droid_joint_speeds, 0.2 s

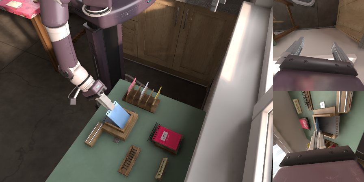R joints 63 36 53 87 98 44 96, 352 -425 114, 68 18 -71, -69 -18 -70, 2. L joints 19 21 18 106 0 36 -19, 408 309 272, 0 0 -100, 0 100 0, 94. Torso joints 822. Base. Camera 723 -688 796, -40 46 -79, 75 66 0

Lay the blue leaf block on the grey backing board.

[0.00, -0.01, 0.01, 0.01, 0.02, -0.01, -0.01, 0.76, 0.00, 0.00, 0.00, 0.00, 0.00, 0.00, 0.00, 0.00, 0.000, 0.000, 0.000, 0.00]
